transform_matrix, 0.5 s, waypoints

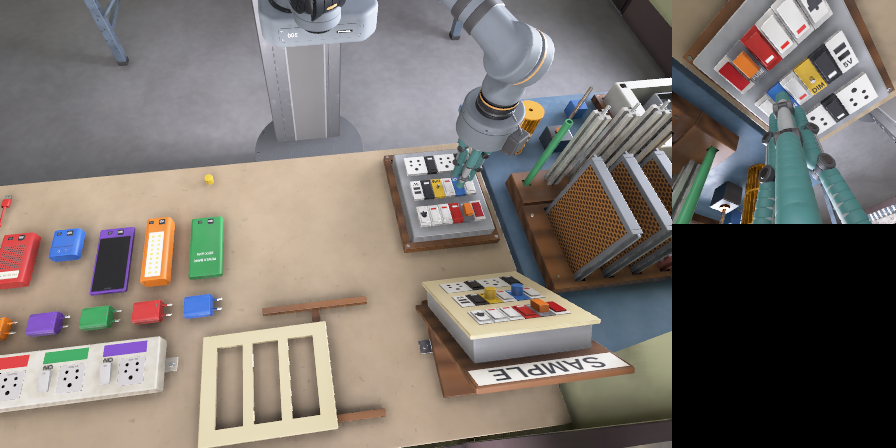R 612 291 83, -1 1 -100, 3 -100 -1, 17. Base. Camera 1081 -36 773, -49 7 -87, 13 99 1
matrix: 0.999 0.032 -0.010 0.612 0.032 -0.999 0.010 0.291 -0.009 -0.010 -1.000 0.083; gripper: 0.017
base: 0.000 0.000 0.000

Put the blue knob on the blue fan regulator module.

matrix: 0.999 0.032 -0.009 0.613 0.032 -0.999 0.001 0.290 -0.009 -0.001 -1.000 0.076; gripper: 0.012
